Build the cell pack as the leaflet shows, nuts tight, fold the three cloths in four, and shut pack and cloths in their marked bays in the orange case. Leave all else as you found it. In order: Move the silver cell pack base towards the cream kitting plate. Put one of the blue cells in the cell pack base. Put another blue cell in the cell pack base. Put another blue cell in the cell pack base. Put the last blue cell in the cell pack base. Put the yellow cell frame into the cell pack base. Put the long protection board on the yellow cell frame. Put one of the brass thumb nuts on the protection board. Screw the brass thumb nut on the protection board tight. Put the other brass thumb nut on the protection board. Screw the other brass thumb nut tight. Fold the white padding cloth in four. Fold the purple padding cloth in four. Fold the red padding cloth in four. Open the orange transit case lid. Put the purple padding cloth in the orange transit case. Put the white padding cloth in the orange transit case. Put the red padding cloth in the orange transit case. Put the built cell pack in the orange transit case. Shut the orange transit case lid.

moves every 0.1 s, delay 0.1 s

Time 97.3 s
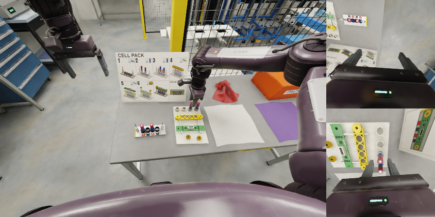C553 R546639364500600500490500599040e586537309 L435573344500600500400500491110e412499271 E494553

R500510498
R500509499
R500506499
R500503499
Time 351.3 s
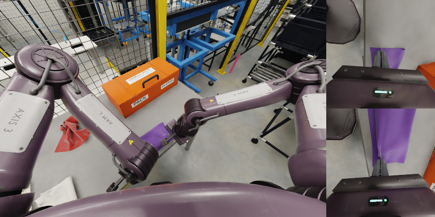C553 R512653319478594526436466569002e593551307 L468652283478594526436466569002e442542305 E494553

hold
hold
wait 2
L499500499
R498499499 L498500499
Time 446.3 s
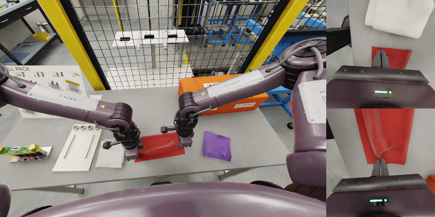C553 R526654308501600493484507598003e585541310 L471654295501600493484507598003e410540295 E494553

R500501499 L500503499e496511499
Le497506499
hold
hold
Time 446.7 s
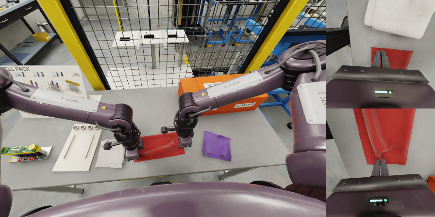C553 R526655308501600493484507598003e585543310 L471655295501600493484507598003e409544295 E494553

hold
R500499498 L500500498
R500499497500500500507 L500499498500500500507
R501499496501500500500 L500499497501500500500
R501499495501500500516 L501499496501500500516
R501499495501500500500 L501499494501500500500
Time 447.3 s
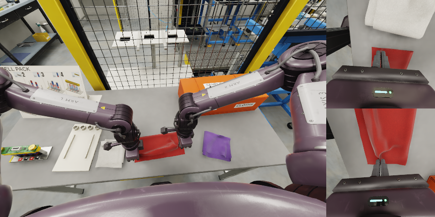C553 R526655307501600494484506599003e586542310 L471655295501600494484506599003e409544295 E494553

R501499494501500500524 L501499494501500500519
R501500493501500500500 L501500495501500500500
R501499493501500500507 L501499495501500501508
R501498494502500501500 L500498495502500501500
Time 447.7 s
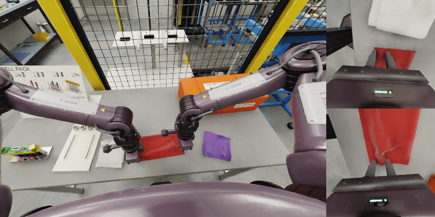C553 R526655305501600495484505599028e586543310 L471655293501600495484505599027e409544295 E494553

R501497494502500501504 L501496495502500500504
R501494493502500500500 L501492495502500500500
R500490493502500500500 L500486496503500500500
R501484495502500500500 L500480496
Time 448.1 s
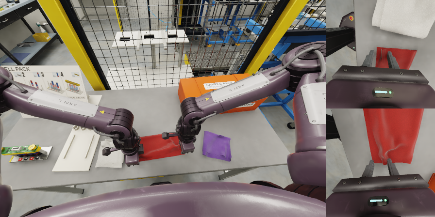C553 R527653302500600498484502599039e587541309 L472652291500600498484502599039e409542295 E494553

R501479496 L500476497501500501500
R500476497501500500500 L500475499e497482495
R500476498e504484494 L500478499e497484495
R500481499 L500486499500500500500e497490496
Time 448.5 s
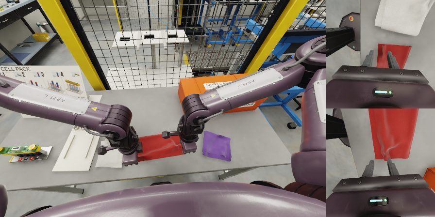C553 R527645301500600500484500599039e590537308 L471643290500600500484500599039e408537293 E494553

R500488500 L500493499
R500495499
R500498499
hold
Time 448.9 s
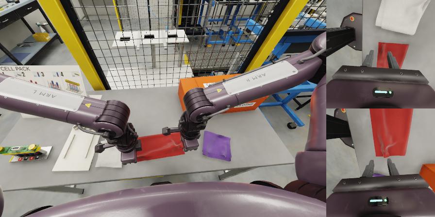C553 R527639302500600500484500599039e591533306 L471639290500600500484500599039e407534292 E494553

L500499499
hold
R503498500 L501500500500502500500
R507496502 L503500501500504500500
R513492504 L505500502500507500500
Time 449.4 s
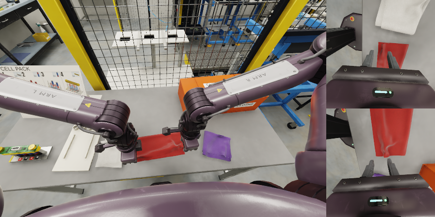C553 R528638302500600500484500599039e591533306 L472639291500600500485500599039e408534292 E494553

R519489506 L506500503500510500500
R523487509 L508501504500512500500
R526485510 L509501505500514500500
R527484510e526494477 L509501505500515500500
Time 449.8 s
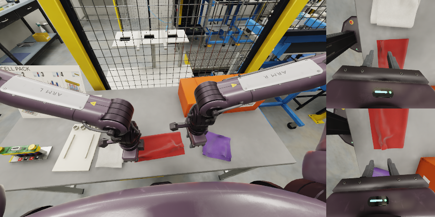C553 R535634305500600500484500599039e600531300 L474639292500600500499500600039e410534294 E494553

R526483509e523494477 L509501505501515500500
R525481509 L508501505501515500500
R523480509 L508501505500515500500
R522479507 L508501505500515499500
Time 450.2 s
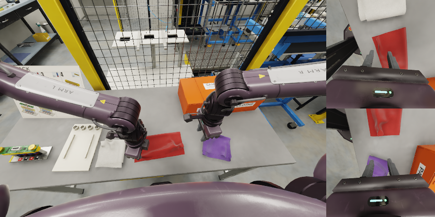C553 R548626310500600500484500599039e614529286 L479640295499600500526500597039e416533297 E494553

R521479506 L508501505500514499500
R518481504 L508501504500514500500e511496504
R514485503 L508500505500515500500
R509490501 L508500505500515500500
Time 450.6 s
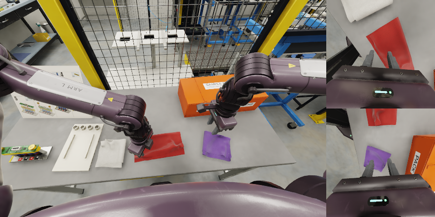C553 R557617313500600500484500599039e620530278 L483641298500600500547500588039e420532298 E494553

R504494500 L508501506501515500500
L508502505501515499500
L508502505500514499500
R499499499 L507503505500514500500
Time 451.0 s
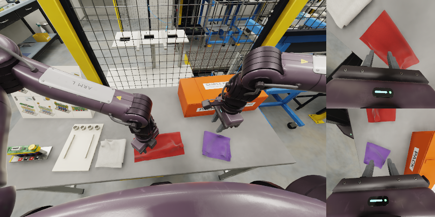C553 R559615313500600500484500599039e620530277 L486642300500600500564500577039e424532299 E494553

L508505505500515500500
L508507504500515500500
L507507504500515500500e513500503
L506507504500515500500e513500503
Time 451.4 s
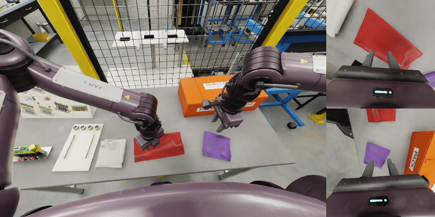C553 R559615313500600500484500599039e620530277 L490644303500600500581500558039e430533301 E494553

L507507504501515499500e512503503
L507508504501515499500e512504503
L507508504500515500500e512504503
L507508504500514500500e514502502
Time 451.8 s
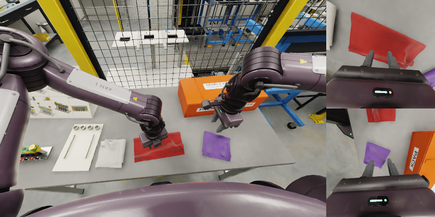C553 R559616313500600500484500599039e620530277 L493648305500600500592500540039e434533302 E494553

L506508504500513500500e512502502
L505508504500512500500
L504508502500509499500
L502509500501505499500
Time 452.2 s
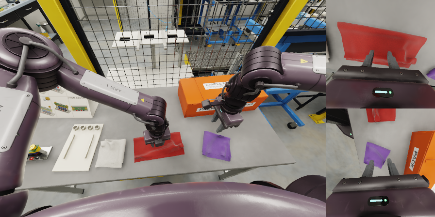C553 R559615313500600500484500599039e620530277 L496652307499600500598501521039e439534303 E494553

L500510500501502500500
L499509499
L499507499
L499505499
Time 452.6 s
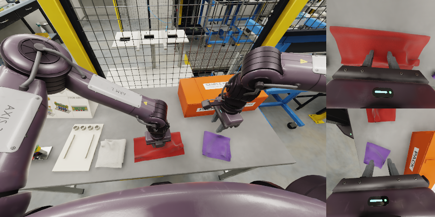C553 R559615313500600500484500599039e620530277 L497656308500600500599500516039e441537304 E494553

L499503499
L499502499
hold
hold
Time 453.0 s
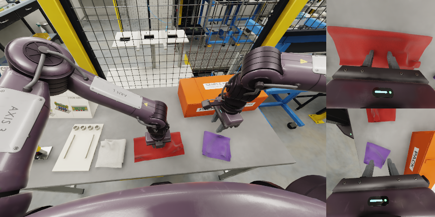C553 R559615313500600500484500599039e620530277 L497657308500600500599500516039e441538304 E494553

hold
hold
hold
R498499499
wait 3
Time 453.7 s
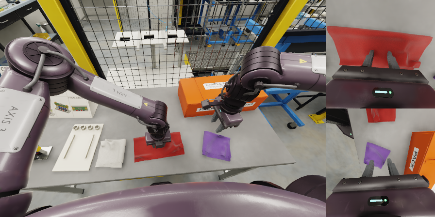C553 R558615313500600500484500599039e620530277 L497657308500600500599500516039e441538304 E494553

L499501499500500500496
hold
hold
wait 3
L499502499500500500495
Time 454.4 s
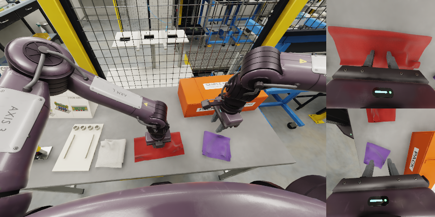C553 R558615313500600500484500599039e620530277 L497657308500600500599500516035e441538304 E494553

hold
hold
hold
L499501499500500500496
hold
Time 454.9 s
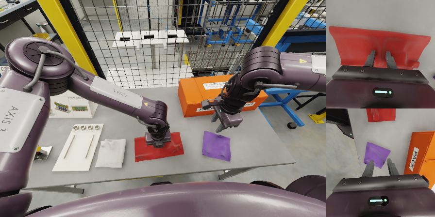C553 R558615313500600500484500599039e620530277 L497657308500600500599500516027e441538304 E494553

hold
hold
L498502498500500500495
hold
hold
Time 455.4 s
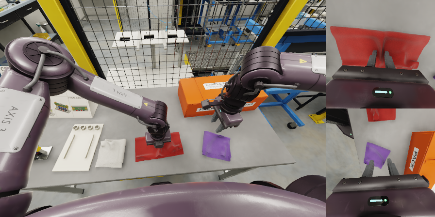C553 R558615313500600500484500599039e620530277 L497657308500600500599500516023e441538304 E494553

hold
L499501499500499500496
hold
L499502499500500500500
hold
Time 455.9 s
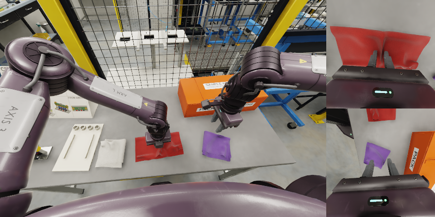C553 R558615313500600500484500599039e620530277 L497657308500600500599500516019e441538304 E494553

L499501499500500500495
hold
hold
hold
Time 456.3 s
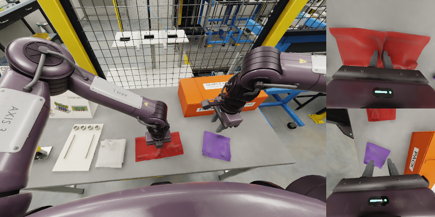C553 R558615313500600500484500599039e620530277 L497657308500600500599500516015e441538304 E494553

L498502499500500500496
hold
hold
hold
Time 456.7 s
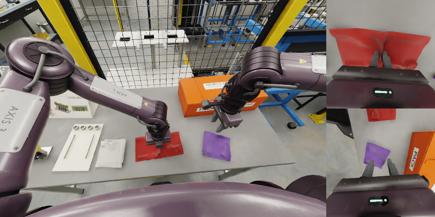C553 R558615313500600500484500599039e620530277 L497657308500600500599500516012e441538304 E494553

L498501499500500500494
L498501498500500500494
L499502498
hold
hold
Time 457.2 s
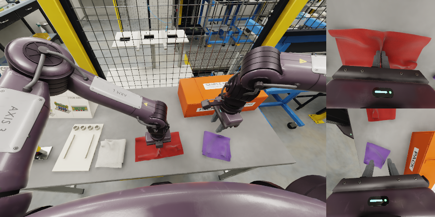C553 R558615313500600500484500599039e620530277 L497657308500600500599500516003e441538304 E494553

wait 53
L498501499500500500507
hold
hold
hold
hold
L499501498
L499501498500500500510
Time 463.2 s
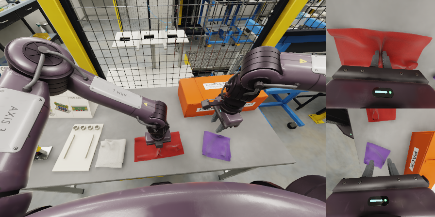C553 R558615313500600500484500599039e620530277 L497657308500600500599500516010e441538304 E494553

hold
L499501499
hold
L499501499500499500511
hold
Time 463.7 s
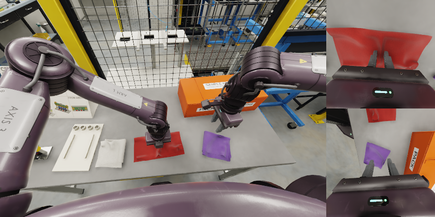C553 R558615313500600500484500599039e620530277 L497657308500600500599500516026e441538304 E494553

L499501499500500500500
hold
L499501499500500500508
hold
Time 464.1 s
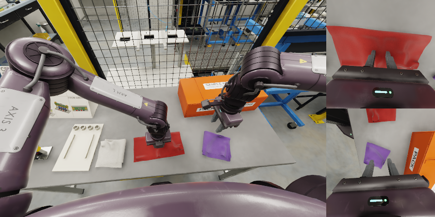C553 R558615313500600500484500599039e620530277 L497657308500600500599500516036e441538304 E494553

hold
hold
L498500499500500500503
L498499499
L499495499
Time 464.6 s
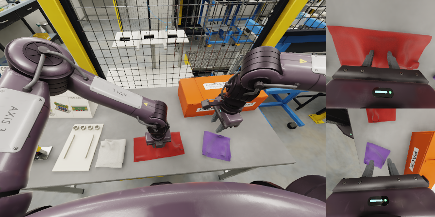C553 R558615313500600500484500599039e620530277 L497657308500600500599500516040e441538304 E494553

L499489499
L497483499500499500500
L496477498500498500500
L495472499500496500500e491481494
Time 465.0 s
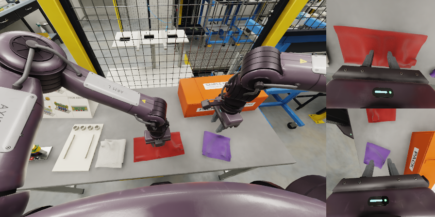C553 R558615313500600500484500599039e620530277 L496652308500600500599500517040e439536303 E494553

L494469500500495500500e489480493
L494469500500496500500e488481492
L494472499500496500500e489483492
L495479499500497500500
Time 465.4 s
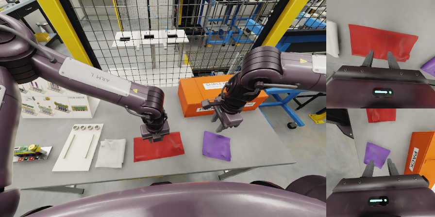C553 R558615313500600500484500599039e620530277 L494638308500600500597500523040e434527300 E494553

L497486499500498500500
L497492499
hold
hold
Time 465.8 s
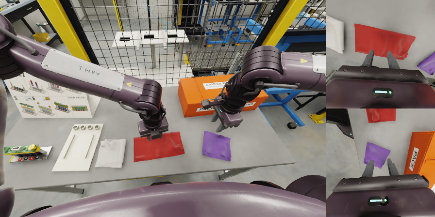C553 R559615313500600500484500599039e620530277 L493633308500600500597500526040e431523298 E494553

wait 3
L498499499
hold
hold
L499500499
hold
B500500499
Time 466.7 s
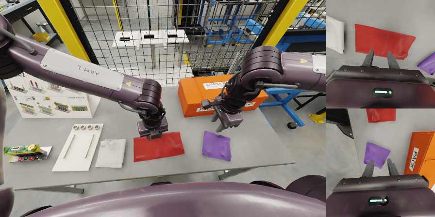C553 R559615313500600500484500599039e620530277 L493633308500600500597500526040e431522298 E494553

B499504492
B497510479
B496517464
B495524451
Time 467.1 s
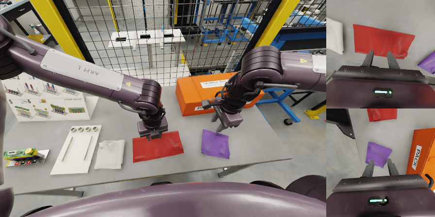C553 R558615313500600500484500599039e619530277 L492633308500600500597500526040e430522297 E494553

B494529440
B493532433
B493534430
B494533431
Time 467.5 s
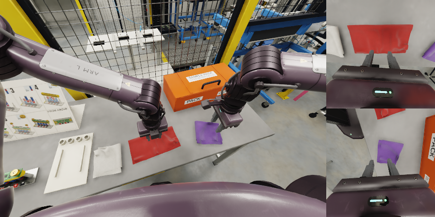C553 R558615313500600500484500599039e620530277 L493633308500600500597500526040e431522298 E494553

B494532433
B494528440
B495524450
R500499499 B496517463
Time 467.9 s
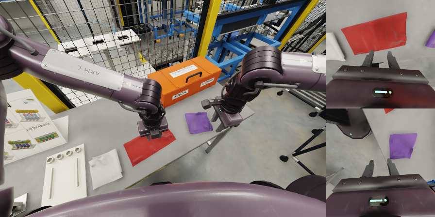C553 R559615313500600500484500599039e620530277 L493633309500600500597500526040e431523298 E494553

B497511477
hold
hold
B500500500
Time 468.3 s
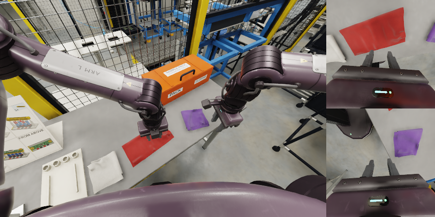C553 R559615314500600500484500599039e621530277 L493633309500600500597500526040e432523299 E494553

R497501498500502500500 L497500501500499500500
R491501496500504500500 L493500503500497500500
R484503495500506500500 L487501508500494500500
R479506495500509500500 L483503513500491500500
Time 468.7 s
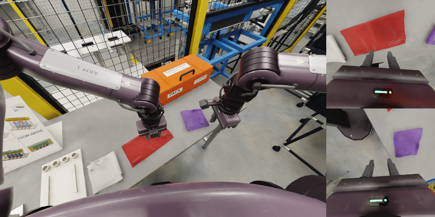C553 R556616313500600500488500599039e619530278 L491633310500600500596500529040e430523298 E494553

R476508494500513500500 L479504517500489500500
R473509493500514500500 L477504519500489500500
R471509493500514500500 L477504520500488500500
R471509492500515500500e475495524 L478505518500488500500
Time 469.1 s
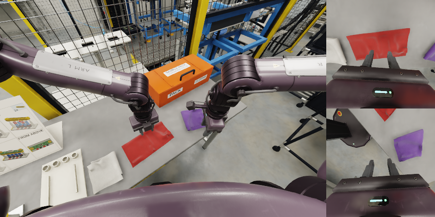C553 R546620311500600500507500600039e613528286 L482635318500600500590500544040e424525297 E494553

R471510492500515500500e474496523 L481509515500490499500
R471510493500515500500e473500523 L486513511500492499500
R471509493500515500500e473502522 L493519506499494499500
R472510493500514501500e473504520 L497522502498496499500
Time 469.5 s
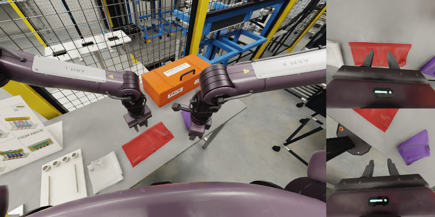C553 R533624308501600500530500595039e601526297 L476640325501600499582500557040e419528296 E494553

R473512494501513501500 L500520499498498499500
R473513494501513501500 L502515498499499499500
R473514494501512501500 L501509497499499499500
R473515494501511501500 L500504498
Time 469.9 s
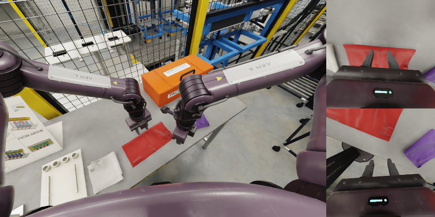C553 R521630306500600500549500587039e589529305 L476648324502600496580500560040e420534298 E494553

R473516495501511501500 L500501499
R473516495501511501500e472512512
R474516496501511502500e472511509
R474517496501511502500
